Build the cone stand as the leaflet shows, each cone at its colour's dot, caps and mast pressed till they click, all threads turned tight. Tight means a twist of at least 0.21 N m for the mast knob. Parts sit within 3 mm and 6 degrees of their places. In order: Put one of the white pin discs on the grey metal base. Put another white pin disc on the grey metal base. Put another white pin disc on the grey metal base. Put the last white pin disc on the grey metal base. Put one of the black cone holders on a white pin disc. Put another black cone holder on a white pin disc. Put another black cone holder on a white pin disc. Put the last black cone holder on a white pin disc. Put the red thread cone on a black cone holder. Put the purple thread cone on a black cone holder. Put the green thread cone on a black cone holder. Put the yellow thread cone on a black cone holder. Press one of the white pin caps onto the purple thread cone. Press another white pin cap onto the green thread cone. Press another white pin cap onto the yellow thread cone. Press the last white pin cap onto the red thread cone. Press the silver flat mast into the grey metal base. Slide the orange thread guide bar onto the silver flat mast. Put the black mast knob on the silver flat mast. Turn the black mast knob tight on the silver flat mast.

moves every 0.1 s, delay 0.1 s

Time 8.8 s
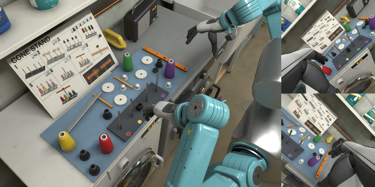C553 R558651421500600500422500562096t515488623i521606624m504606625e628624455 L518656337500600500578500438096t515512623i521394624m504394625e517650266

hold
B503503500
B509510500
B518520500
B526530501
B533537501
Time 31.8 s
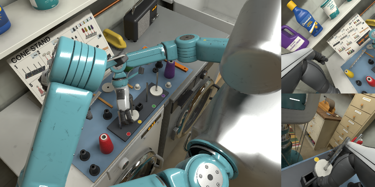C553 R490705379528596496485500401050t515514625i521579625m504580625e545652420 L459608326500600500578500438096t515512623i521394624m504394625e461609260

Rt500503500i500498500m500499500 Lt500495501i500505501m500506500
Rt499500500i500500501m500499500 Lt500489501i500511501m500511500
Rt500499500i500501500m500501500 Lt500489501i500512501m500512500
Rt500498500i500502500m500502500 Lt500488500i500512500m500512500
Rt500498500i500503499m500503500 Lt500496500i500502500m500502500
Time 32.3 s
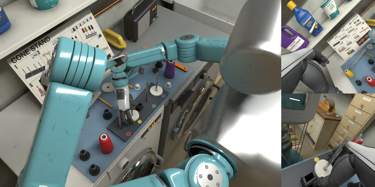C553 R490705379528596496485500401052t514513625i522580626m504581626e545652420 L459608326500600500578500438081t515501624i521406626m504405625e461609260

Rt500496500i500504500m500504500 Lt500483501i500510501m500506500
Rt500494500i500506500m500505500 Lt500497500i500503500
Lt500488500i500507500
Rt501497500 Lt500504499i500497499
Li500498500
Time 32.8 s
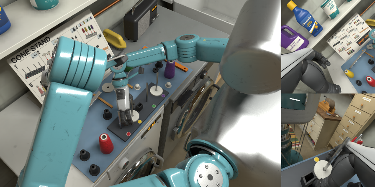C553 R490705379528596496485500401064t514507625i522586626m504587625e545652420 L459608326500600500578500438060t515488625i521415626m504412625e461609260

R501495500 L500503504500501500500
R501486500 L500509510500503500500e501500498
R504476501500501500500 L500517518500506500500e501501497
R508466501500502500500 L500524526500508500500e500501500
R518461500500504501500 L501531533500510500500e496507505
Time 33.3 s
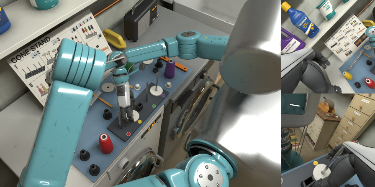C553 R491698379528596496484500401065t515507625i522587626m504587625e545650423 L459613332500600500575500433066t515494624i521413626m504413625e461609260

R530461501501507501500 L501535538500512500500e493511512
R541468503502510501500 L501537540500513500500
R549478505502512502500 L501538541501514500500
R549485513502514502500 L501538541501513500500
R543487526502516503500 L500538541501513500500
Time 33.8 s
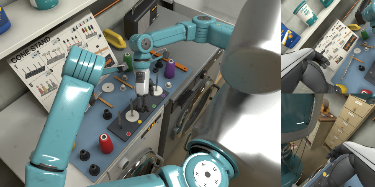C553 R510682380523597495469503405065t515507625i522587626m504587625e561644440 L460632352500600500558500418066t515494624i521413626m504413625e458615267

R536487538502518503500e559489532 L500539541500513500500
R529488544502519503500e560486527 L500539541500513500500
R524487547503519503500 L501538540501513500500
R521487549503518503500 L501538540501513500500
R519487551503518503500 L500538540501513500500
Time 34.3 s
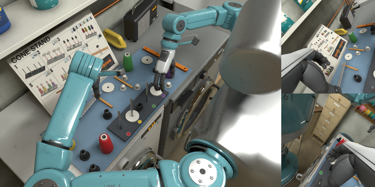C553 R526675401515599494439504421065t515507625i522587626m504587625e591639455 L460652373501600500537499407066t515494624i521413626m504413625e454625281

R517488552503518503500 L500539540500513501500
R515488552503518503500 L500539540501513501500
R514488552503517503500 L500539540501513500500
R513488552504517503500 L500539540501512500500
R512488552504517503500 L500539540501512500500
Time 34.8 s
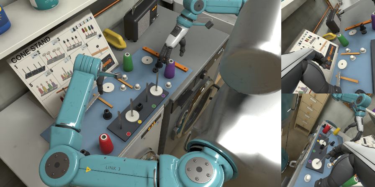C553 R534668428507600495417503444065t515507625i522587626m504587625e617634456 L461672394501600500514499401066t515494624i521413626m504413625e455635297

R511488550503516503500 L500539539500512500500
R509489545503515503500 L500540539500512501500
R507492537503512503500 L500538536501512501500
R505494528502509502500 L500535532501510500500
R503496518501506501500 L500530525501508500500e517507529
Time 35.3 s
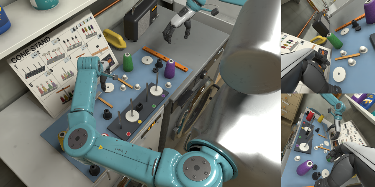C553 R539663451501600499405501468065t515507625i522587626m504587625e629630453 L461692413500600499493499400066t515494624i521413626m504413625e463645317

R501498508 L500524518501506500500e513502522
L499515510e508502513
hold
L499501501500500501500
L500500500
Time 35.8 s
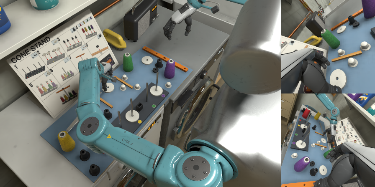C553 R540662454500600500404500471065t515507625i522587626m504587625e631629453 L461701420501600500486500401066t515494624i521413626m504413625e469647327

hold
L500501500
L500507501
L500514501
L500517501
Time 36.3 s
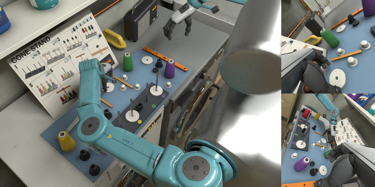C553 R540662454500600500404500471065t515507625i522587626m504587625e631629453 L461703420500600500486500401066t515494624i521413626m504413625e469648327

L500516500
L501513500
L500509500501500500500
hold
hold
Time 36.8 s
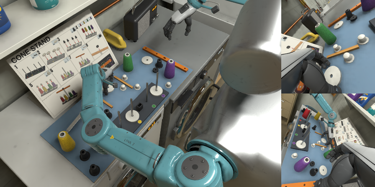C553 R540662454500600500404500471065t515507625i522587626m504587625e631629453 L462709421500600501486501401066t515494624i521413626m504413625e471651328

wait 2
Lt500496500m500503500
Lt500491500i500506499m500508500
Lt500488500i500510499m500512500
Lt500495500i500511500
Lt500501500i500505500m500501500
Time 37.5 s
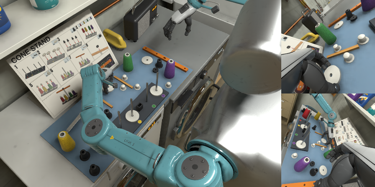C553 R540662454500600500404500471065t515507625i522587626m504587625e631629453 L461709421500600501486501401051t515486624i521420625m504420625e471652328

Lt500498500i500501500
L500500500t500494500m500500499
L501493500
L503483499500499500500t500494500i500502500m500502500
L507472497500497500500i500503500m500503500
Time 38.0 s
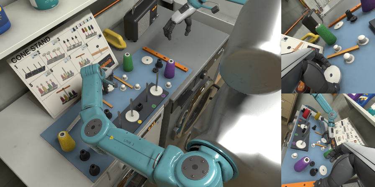C553 R540662454500600500404500471065t515507625i522587626m504587625e631629453 L462708420500600500486500401051t515485625i521420625m504419625e471651327

L511464495500496500500i500504500
L516458493500494499500
L521456491500492499500e486477486
L526458488500489500500
L531462485500487500500
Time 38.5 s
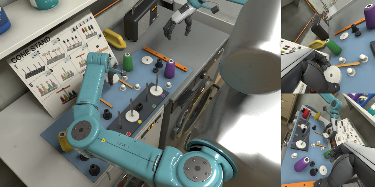C553 R540662454500600500404500471065t515507625i522587626m504587625e631629453 L470688417500600501497501400050t515486625i521421625m504420625e464643321

L535467483500485499500
L538473483499483499500
L539479482499482499500
L540484482500482499500
L538488483500482500500
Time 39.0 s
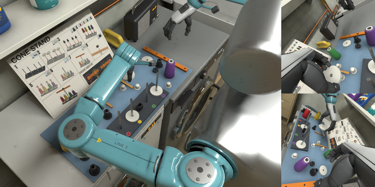C553 R540662454500600500404500471065t515507625i522587626m504587625e631629453 L488673407500600501526501403050t515486625i521421625m504420625e461635318

L536491484499483500500e507491517
L531495486499486500500
L524499489499488499500
R500500500 L516504493500492499500
L510507496500495500500
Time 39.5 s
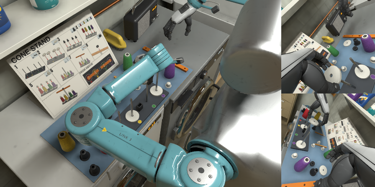C553 R540662454500600500404500471065t515507625i522587626m504587625e631629453 L504670400500600501550501413050t515486625i521421625m504420625e465633325

hold
hold
L500501500
hold
L500500500
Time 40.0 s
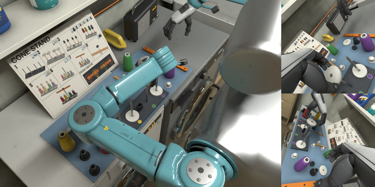C553 R540662454500600500404500471065t515507625i522587626m504587625e631629453 L506672399500600501552501415050t515486625i521421625m504420625e466634327

L500501500500500499500
L500503499500500497500
L500505498
L500505499
L500504500
L500505500
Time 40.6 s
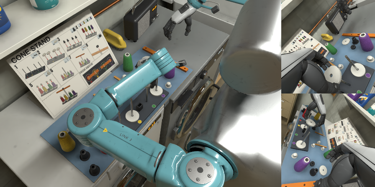C553 R540662454500600500404500471065t515507625i522587626m504587625e631629453 L506674399503600501552499415050t515486625i521421625m504420625e465635326

L500504500
hold
hold
hold
Lt501494499
L500504500500500499500
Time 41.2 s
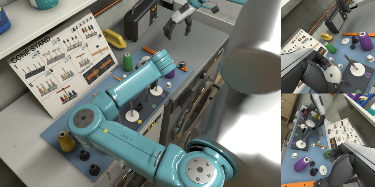C553 R540662454500600500404500471065t515507625i522587626m504587625e631629453 L506675399502600501552499415050t515486625i521421625m504420625e465636326

L500510499501500498500
L499517499503500495500
L498522499506500491500
L497526498508500487500
L497527498510499485500e494527467
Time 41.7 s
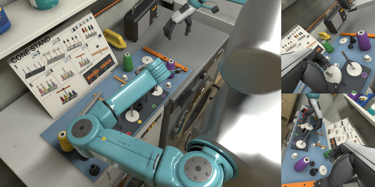C553 R540662454500600500404500471065t515507625i522587626m504587625e631629453 L506683399512599506552499415050t516485624i521421626m504420625e464642321

L498530498508499488500
L499533499505500493500
L500534499
L500530500
L500522500
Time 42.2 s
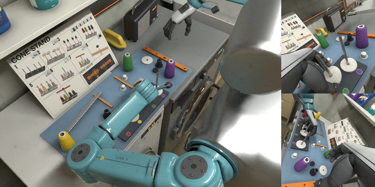C553 R540662454500600500404500471065t515507625i522587626m504587625e631629453 L506699398526595516552499415050t516485624i521421626m504420625e464655309

L500516500
L500510500
hold
L500501500
hold
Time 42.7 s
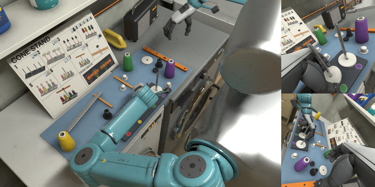C553 R540662454500600500404500471065t515507625i522587626m504587625e631629453 L505705398526595516552500415050t516485624i521421626m504420625e465659308

hold
Lt500497500i500502500m500501500
Lt499500500i500501500m500501500
Lt500501500i500499500m500499500
Lt500502500i500498500m500498500
Lt500502500i500497500m500497500
Lt500503500i500497500m500497500
Lt500506500i500494500m500494500
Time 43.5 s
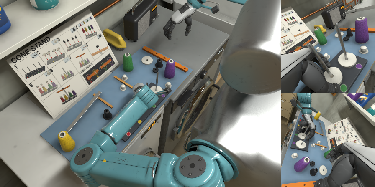C553 R540662454500600500404500471065t515507625i522587626m504587625e631629453 L505705398526595516552500415054t515487624i521419626m504418625e465659308

hold
Lt500504500m500497500
hold
R497503501 L499496499
R492508503 L495489497
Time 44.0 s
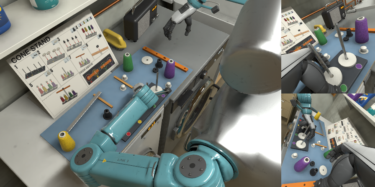C553 R540662454500600500404500471065t515507625i522587626m504587625e631629453 L505705398526595516552499415066t515493624i521413626m504413625e465659308

R486515505500499500500 L490479493500501500500e490483493
R479521506e482506505 L485471488500502500500
R474526508500498500500 L481465483499503501500
R470529510 L478461479499504502500
R468532510501497501500 L476460475499505503500
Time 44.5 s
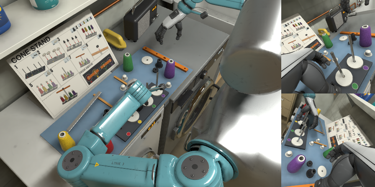C553 R530672457500600499405500469065t515507625i522587626m504587625e623632455 L498691392526596515550500413066t515494624i521413626m504413625e460651303

R468533510501497501500 L475462472499506503500
R468533510501497500500 L473467469499508504500
R468533510500498500500 L470473466498509504500
R472532509 L468479464498510504500
R478531508501499501500 L467482463498511505500e504481453
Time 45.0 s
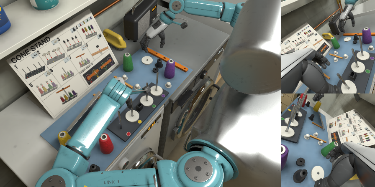C553 R513689463500600499406500465065t515507625i522587626m504587625e605641456 L484674376520597510538501408066t515494624i521413626m504413625e455637284

R485527505501499501500 L467485462498511506500e507483455
R492523502e489507497 L466486462498511506500e509487457
R497516501 L466489461498511505500e513491459
R499506501 L466490461498511505500
L466492460498512506500
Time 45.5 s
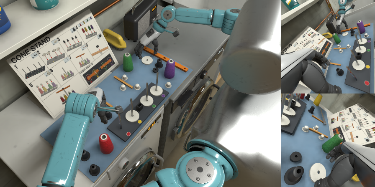C553 R508701465500600500407500464065t515507625i522587626m504587625e596646454 L466666356512599504519502402066t515494624i521413626m504413625e459629260

L466492461498512506500
L468493463498511505500
L471494466499510505500
L476495472499508505500
L481497479498506504500
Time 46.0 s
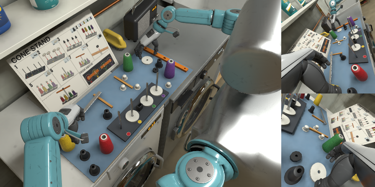C553 R508701465500600500407500464065t515507625i522587626m504587625e596646454 L449663337503600501500501400066t515494624i521413626m504413625e466627247

L488498487498504502500
L494499494
L499500498500501500500
hold
hold
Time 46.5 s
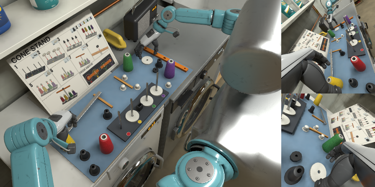C553 R508701465500600500407500464065t515507625i522587626m504587625e596646454 L444662332501600500494500400066t515494624i521413626m504413625e468627244

R500508500500499499500
R500515500
R500518500
R500516500
R499513499
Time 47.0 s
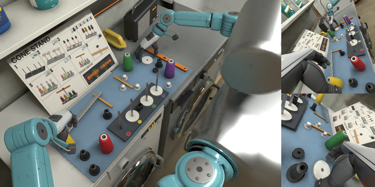C553 R508707465501600500407500463065t515507625i522587626m504587625e595648453 L445662332501600500494500400066t515494624i521413626m504413625e468627244

R500509500
R500505500
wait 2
Rt500502500i500498500m500497500
Rt500507500i500492500m500492500
Rt500511500i500489500m500488500
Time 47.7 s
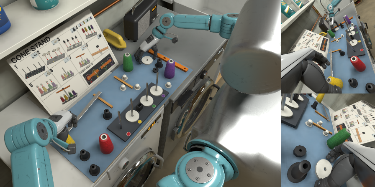C553 R507709465500600500407500463064t515507625i522586626m504586625e595650453 L445662332501600500494500400066t515494624i521413626m504413625e468627244

Rt500510500i500490500
Rt500502500i499498500m500500499
Rt500503499m500501499
R501501501
R501493500t500505499i500497499m500497500
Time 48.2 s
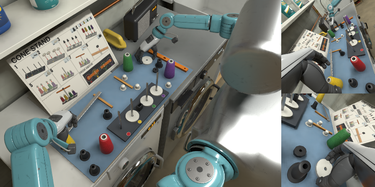C553 R508709465500600500407500463052t515513625i521580626m504581625e595650453 L445662332501600500494500400066t515494624i521413626m504413625e468627244

R500483498
R498471493500502500500i500496500
R496464487500504500500t500505500
R494460478500507500500
R492461470500509500500
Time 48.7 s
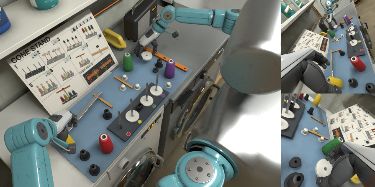C553 R507697461500600500406500467051t515513624i521579626m504580625e597646454 L445662332501600500494500400066t515494624i521413626m504413625e468627244

R490465462500511500500e501483504
R488470457499513500500e495485503
R487476454499515500500
R486480452499516500500
R486483451499516500500
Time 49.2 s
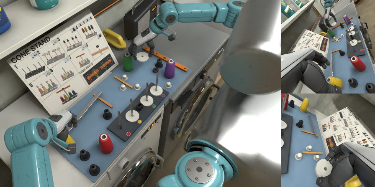C553 R501681440500600500401500489051t515513624i521579626m504580625e596638456 L445662332501600500494500400066t515494624i521413626m504413625e468627244

R486485450499517500500
R486488449500517500500
R486489449500518500500
R486491449500518500500e453495482
R486492449500518500500e450494476
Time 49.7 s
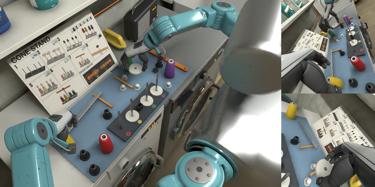C553 R493674414500600500402500520051t515513624i521579626m504580625e579637452 L445662332501600500494500400066t515494624i521413626m504413625e468627244

R485493449500518500500e448495470
R485493448499519500500e448495464
R486494448500519500500
R486495448500518500500e454488454
R487497450500518501500e459477452
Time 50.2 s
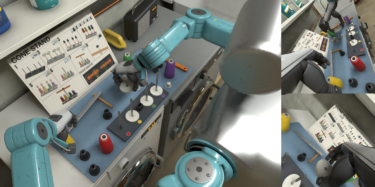C553 R485671387500600500414501551051t515513624i521579626m504580625e552634436 L444662332501600500494500400066t515494624i521413626m504413625e468627244

R487498453500517501500e466469452 L500500500
R489501460500515500500e473473454
R492502469500512500500e482482463
R495505480500509500500e489490474
R497506489500506500500e494494484
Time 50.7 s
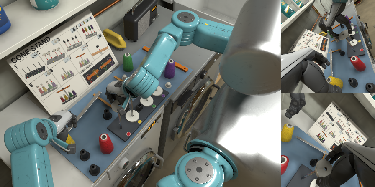C553 R479671366500600500430500572051t515513624i521579626m504580625e535622412 L444662332501600500494500400066t515494624i521413626m504413625e468627244

R498504495e498497493
hold
hold
hold
hold
R500502499500500501500
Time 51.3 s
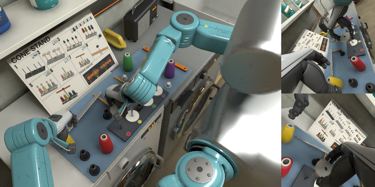C553 R479672364500600500433500574051t515513624i521579626m504580625e534621408 L445662332501600500494500400066t515494624i521413626m504413625e468627244

R501504498
R501505499500500501500
R500505500
R500505500
R500504500
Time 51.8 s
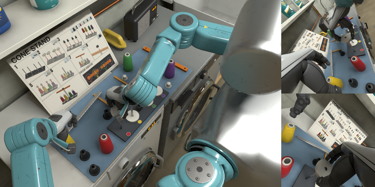C553 R479674364499600500433499574051t515513624i521579626m504580625e534622408 L445662332501600500494500400066t515494624i521413626m504413625e468627244

hold
R500501500
hold
hold
hold
R500507500500500501500
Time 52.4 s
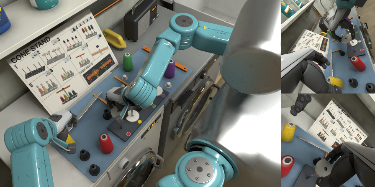C553 R479675364499600500433499574051t515513624i521579626m504580625e534623408 L444662332501600500494500400066t515494624i521413626m504413625e468627244

R500514500499500502500
R501520501495500506500
R501523503491500510500e508524520
R502526503489500512500e513535525
R503528502489500512500e516542523
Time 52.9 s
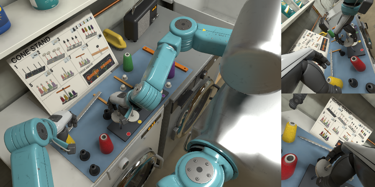C553 R479684364488599492433498575051t515513624i521579626m504580625e535629412 L445662332501600500494500400066t515494624i521413626m504413625e468627244

R502531501492500509500e516545514
R501535500496500504500e514544504
R500532500e511537498
R500527500e510530496
R500519500e508522497
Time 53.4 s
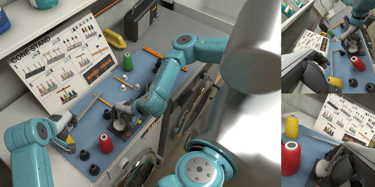C553 R479700364478596482433499575050t515514624i521579626m504580625e542650417 L444662332501600500494500400066t515494624i521413626m504413625e468627244

R500513500e506515498
R500507500e503508499
hold
hold
hold
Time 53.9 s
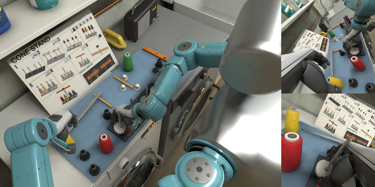C553 R479705364478596482433499575050t515514624i521579626m504580625e545657416 L445662332501600500494500400066t515494624i521413626m504413625e468627244

Rt501502500i500499500m500499500
Rt499500500i500499500m500499500
Rt500499500i500501500m500501500
Rt500498500i500502500m500502500
Rt500498500i500503500m500503500
Rt500496500i500506500m500504500
Rt500494500i500507500m500506500
